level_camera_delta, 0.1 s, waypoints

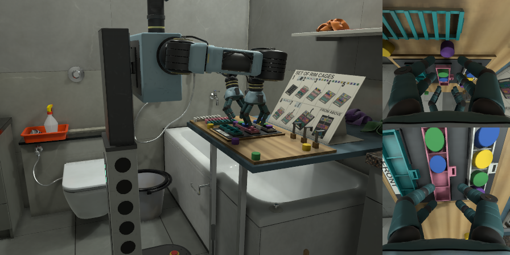R 267 309 1261, 0 100 0, 96 0 27, 40, tips 19 -28 131, 19 28 131, -19 27 131, -19 -27 131. L 215 313 1399, 14 91 -40, 94 0 33, 40, tips 19 28 131, 19 -28 131, -19 -28 131, -19 28 131. Base. Camera 380, 0 26 97, 100 0 0

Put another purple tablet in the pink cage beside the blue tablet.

R540497442500514500499t500500500i500500500m500500500r500500500 L501503497500500500501t500501500i500500500m500500500r500499500 B500500499
